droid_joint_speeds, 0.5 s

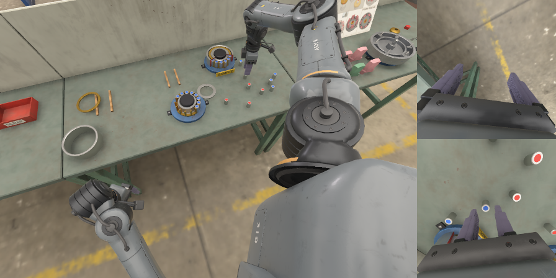R joints 74 93 -107 52 -63 21 38, 193 -817 65, 0 0 -100, -27 96 0, 36. L joints 22 -10 -36 91 12 -115 26, 462 -35 85, 0 0 -100, 0 100 0, 94. Torso joints 444. Base. Head -73 64. Camera 178 -59 736, 12 -42 -90, -96 -29 0

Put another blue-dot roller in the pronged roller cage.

[-0.10, -0.07, -0.11, -0.05, 0.18, 0.12, 0.10, 0.62, 0.00, 0.00, 0.00, 0.00, 0.00, 0.00, 0.00, 0.00, 0.000, 0.000, 0.000, 0.000, 0.00, 0.00]
